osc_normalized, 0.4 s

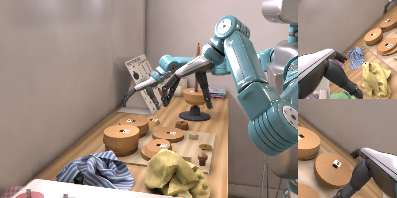R 659 -162 893, 1 20 -98, 99 10 3, 96, tips 15 -28 114, 21 122 114, 4 122 116. L 409 320 1052, 0 0 -100, -100 0 0, 96, tips 15 12 123, 21 -106 124, 4 -106 125. Base. Camera 313 1260 1289, 21 -95 -24, -98 -22 2

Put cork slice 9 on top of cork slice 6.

[0.115, 0.124, -0.126, -0.015, -0.003, -0.033, -1.00, 0.000, 0.000, 0.000, 0.000, 0.000, 0.000, 0.000, 0.000, 0.000, 0.000, 0.000, 0.000, 0.000, 0.000, 0.000, -1.00, 0.000, 0.000, 0.000, 0.000, 0.000, 0.000, 0.000, 0.000, 0.000, 0.000, 0.000, 0.000]
